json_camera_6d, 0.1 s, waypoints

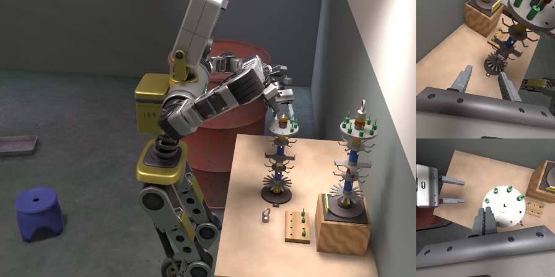R 243 -110 1819, 45 65 61, 39 48 -79, 2. L 298 -71 1980, 19 95 -25, -97 13 -23, 56. Base. Camera 1205, 1 -86 -52
{"right": {"position": [0.243, -0.110, 1.819], "rotation": [0.804, -0.594, 0.034, 0.387, 0.478, -0.789], "gripper": 0.002}, "left": {"position": [0.298, -0.071, 1.980], "rotation": [0.183, -0.284, -0.941, -0.965, 0.130, -0.227], "gripper": 0.056}, "base": [0.000, 0.000, 0.000]}

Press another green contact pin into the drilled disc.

{"right": {"position": [0.243, -0.103, 1.823], "rotation": [0.804, -0.594, 0.034, 0.386, 0.478, -0.789], "gripper": 0.000}, "left": {"position": [0.297, -0.071, 1.981], "rotation": [0.186, -0.285, -0.940, -0.964, 0.132, -0.231], "gripper": 0.056}, "base": [0.000, 0.000, 0.001]}
